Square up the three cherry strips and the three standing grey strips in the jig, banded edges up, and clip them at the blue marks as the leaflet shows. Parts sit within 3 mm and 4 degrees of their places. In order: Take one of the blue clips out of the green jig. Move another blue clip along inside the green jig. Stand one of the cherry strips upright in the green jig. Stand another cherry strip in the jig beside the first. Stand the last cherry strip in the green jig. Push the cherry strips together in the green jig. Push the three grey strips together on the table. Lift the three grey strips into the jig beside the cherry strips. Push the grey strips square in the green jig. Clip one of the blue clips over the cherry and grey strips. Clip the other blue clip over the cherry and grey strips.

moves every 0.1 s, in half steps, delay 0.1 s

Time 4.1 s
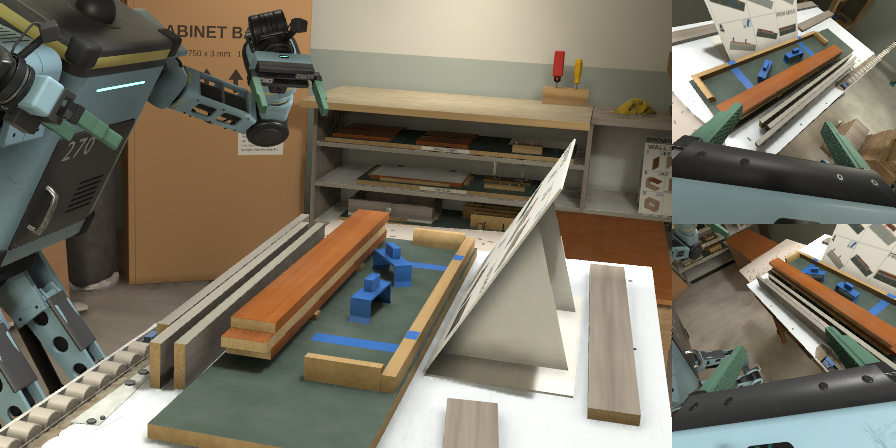C514 R418556585560557556570496429110e335584554 L485558691528562427408495460110e466576788

hold
R500494500 L500494500
R500482500e513494500 L500480500e497480502
R498464501499500498500e517484502 L498462501499500498500e492460506
R498452501e516470501 L498448501e492448506
R497444500499500498500e515458496 L498442501500500497500e497444500
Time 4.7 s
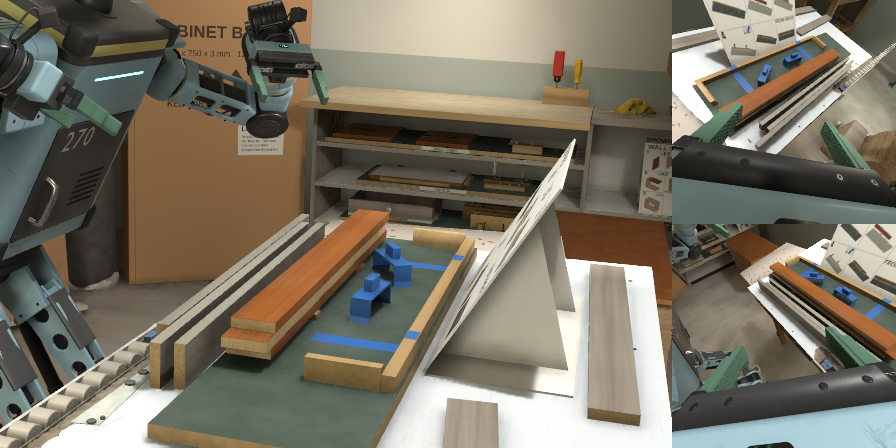C514 R417548585561556556570495429110e339580554 L484550691529562427408496460110e465568788

R499446498e510458497 L499448498e493446500
R500454500e506460501 L499454498e488450504
R498460501e502464506 L498458501e484452505
R498456501e502460506 L498456501e482450506
R500456500e499460506 L500458500e479450506
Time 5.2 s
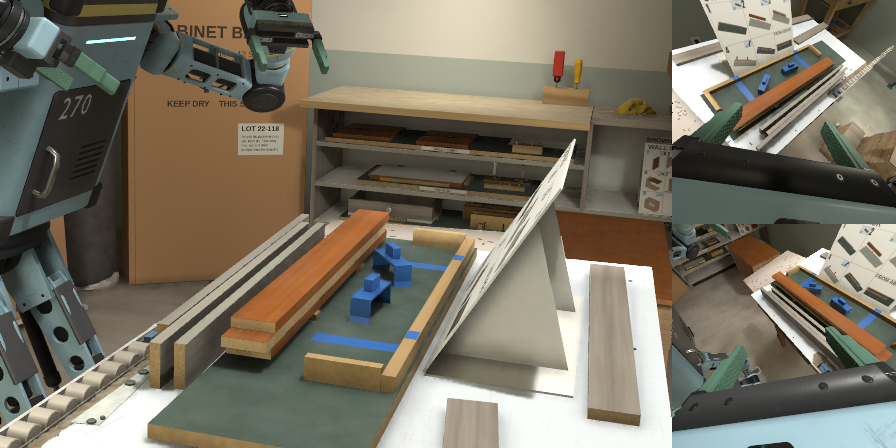C514 R417536585561556556570494429110e340570554 L484537691530561427408497460110e463556789

R502460499e498460507 L502462499e478450507
R502472499e493466510 L503474500500500503500e472456509
R503488498501500502500e491478512 L503492500e473472508
R503502498501500504500e496492508 L503506500502500503500e485490504
hold
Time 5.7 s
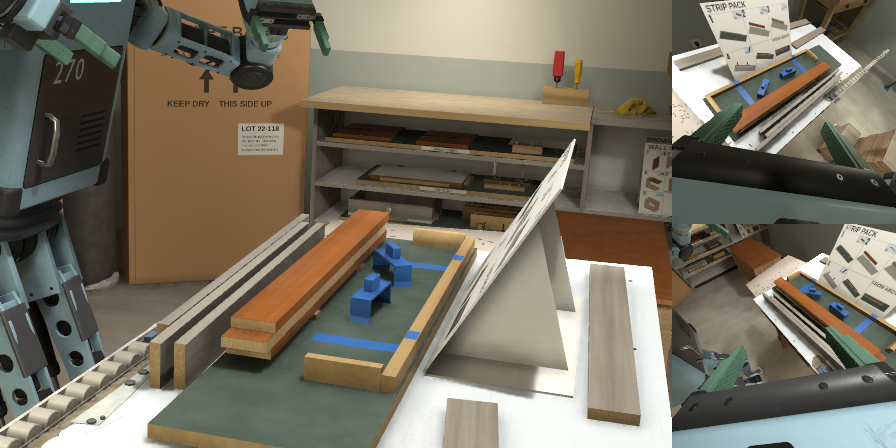C514 R418529585560557556570496429110e339561556 L485531691528562427408495461110e456544791

L502500499
hold
R498496501
B502499500
B508495500
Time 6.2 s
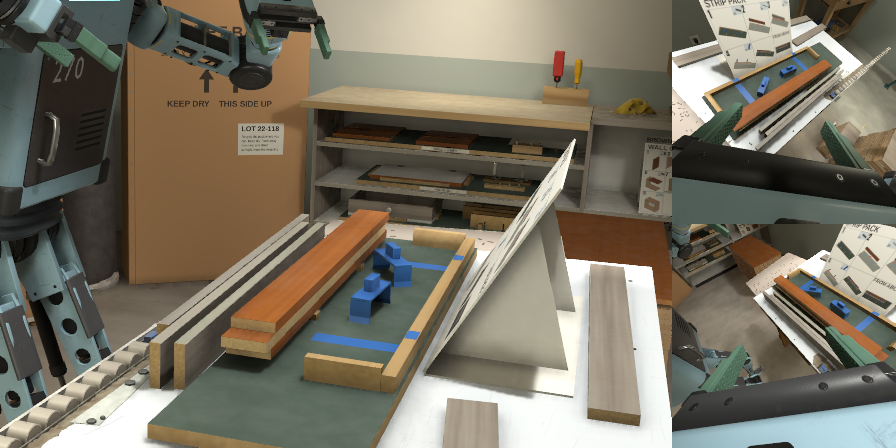C514 R418529585560557556570496429110e340560556 L485531691528563427408495460110e456544790

B518488500
B529480501
B538474501
B544470501
B547468501
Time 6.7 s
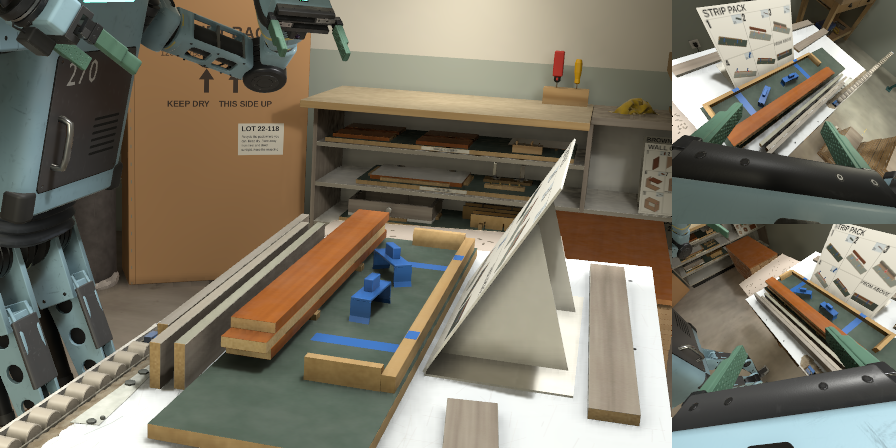C514 R428529572560557556570496429110e349560545 L495531678528563427408495460110e465544780

B549467502
B548468502
B544471501
B537475500
B529480500
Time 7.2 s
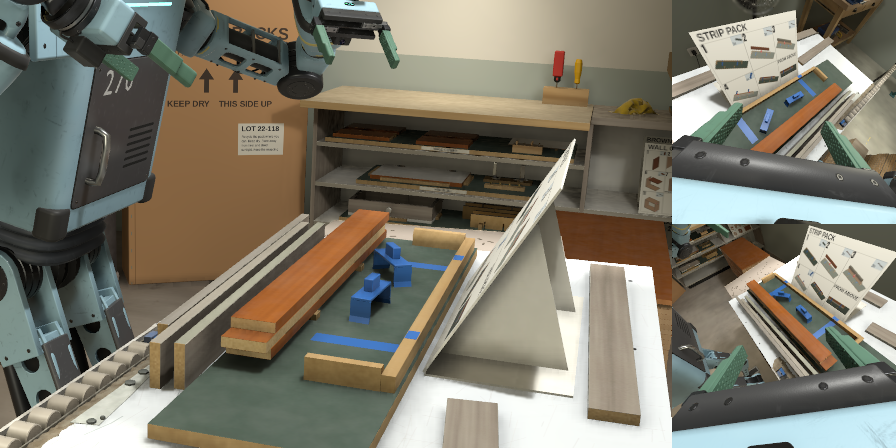C514 R449530548560557557571496429110e369560521 L515532655529563428409495460110e484544756

B519487501
B509494501
hold
hold
hold
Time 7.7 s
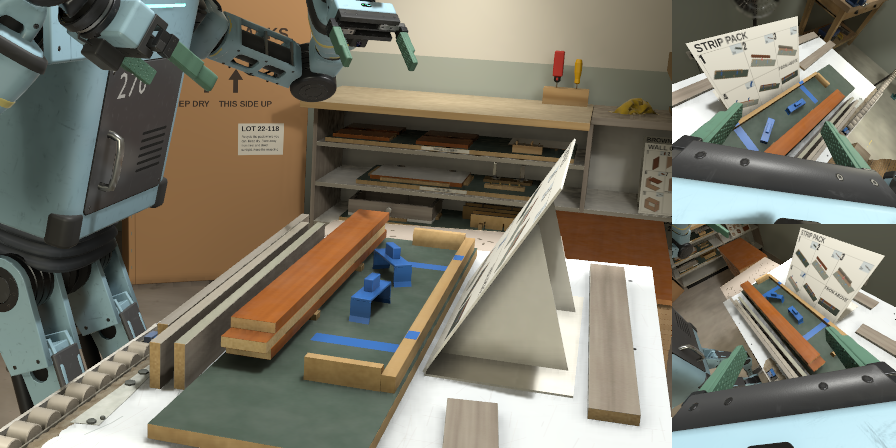C514 R454529542560557557571496430110e376560512 L520531649529563428409495460110e491544748

hold
hold
hold
hold
R522506519 L501510494504502502500
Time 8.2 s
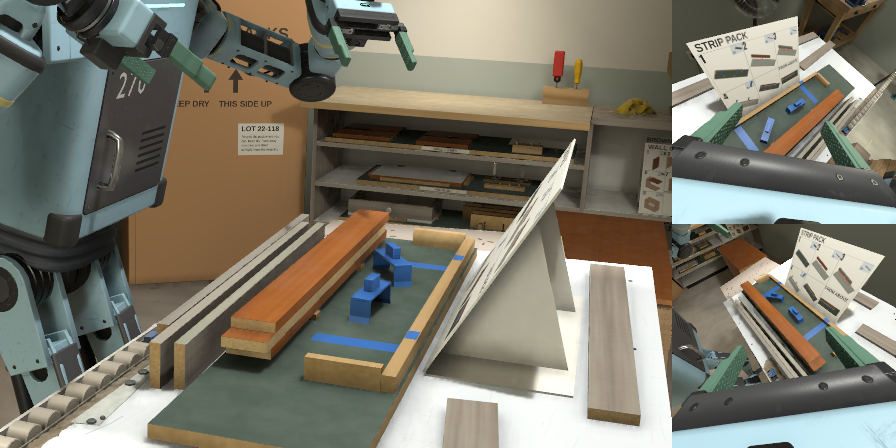C514 R454529542560557557571496429110e376560513 L520531649529563428409495460110e491544748

R549516535498500501460 L503522488510502503460
R570522550498498501460 L508534481515502504460
R580522560498498501460 L510540480518504504460
R581524561498500501460e553468477 L509544478519504506460
R579524558499500498463e575496493 L508544477519504506460
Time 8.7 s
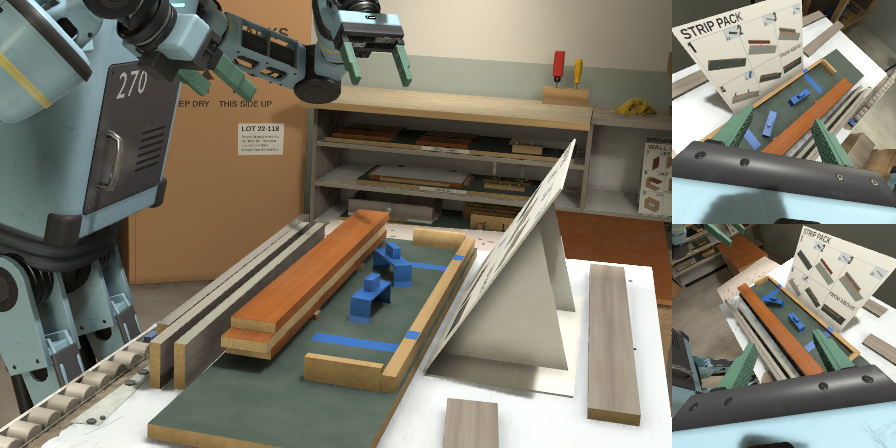C514 R470534554558559556572496430070e381553508 L522539645525572435408497462074e494545743

R582522559499498498500e591510504 L508546474520504507473
R584524562e596506508 L511548474522506506500
R587524565498500501500e600508517 L511548474522506506500
R587526565498500501500 L509552476523504508500
R587522565497498500500 L509548476522504506500
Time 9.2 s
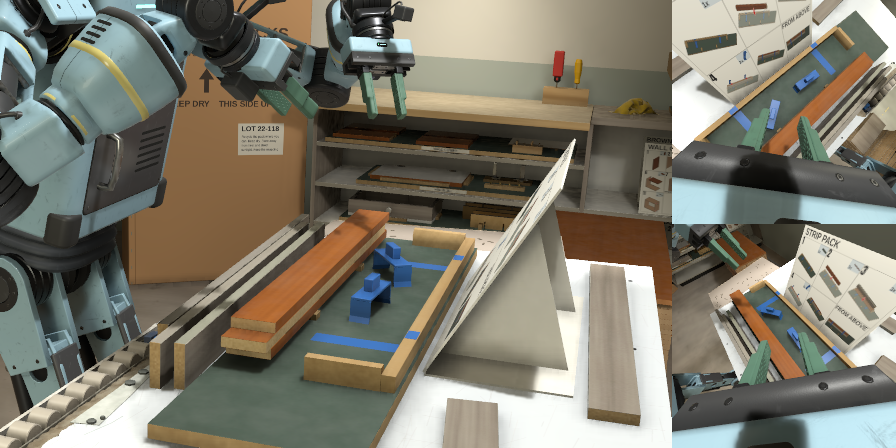C514 R493541570557561556573496431040e405554509 L524552638517585450406499466040e499545731

R585528563497498502500 L508552477521504504500
R584534562492494506500 L507550480518504504500
R580544560483488510500 L507550480516504505500
R559556545472478519500 L506554485514504505500
R532564526460470527500 L504556489510502503500
